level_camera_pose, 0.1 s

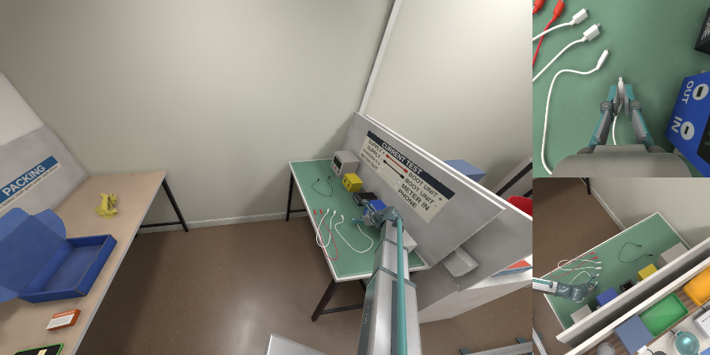R 525 851 648, -29 82 50, 87 0 49, 8. Base. Camera 877, 0 63 78, 100 0 0
R631713412471582550587500549008 B500500500

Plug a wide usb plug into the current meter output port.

R631708412479581555594500535000
